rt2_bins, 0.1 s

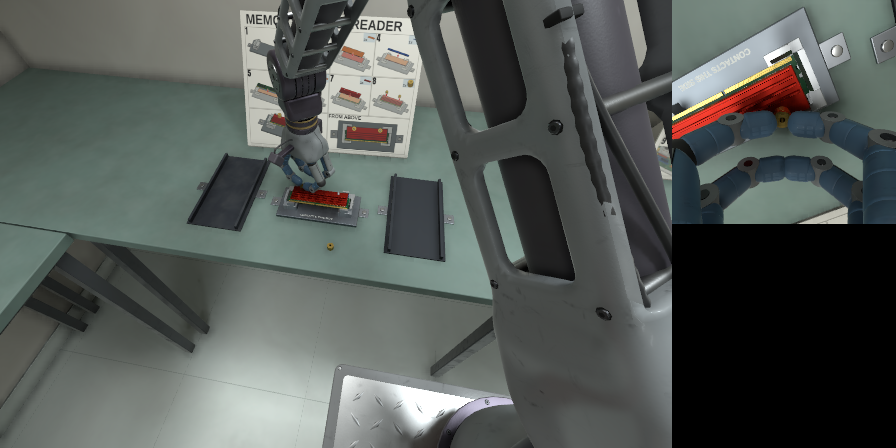R 738 349 39, 0 0 -100, 42 91 0, 7, tips 19 -12 131, 18 11 131, -18 5 129, -18 -5 129. Camera 272 203 546, 58 10 -81, 17 -98 0

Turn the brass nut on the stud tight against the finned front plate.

0 127 126 128 128 128 92 255 128 128 128 128 128 128 128 128 128 128 128 128
